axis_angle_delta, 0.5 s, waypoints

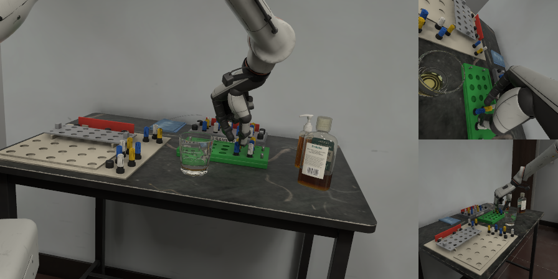R 624 -504 821, 13 -27 -96, 91 41 1, 12, tips 21 41 177, 22 86 178, 9 63 101, -14 58 89, -31 56 81. Base. Camera -288 -203 1078, 93 -24 -27, -22 -97 9

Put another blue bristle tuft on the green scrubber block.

position: 7.3 12.8 1.5; rotation: -0.06 0.09 0.99 0.9; gripper: 2.1; thumb: 0.0 -0.4 0.0; index: 0.0 1.0 0.0; middle: -0.1 0.0 0.4; ring: 0.0 0.0 0.4; little: 0.1 0.0 0.3
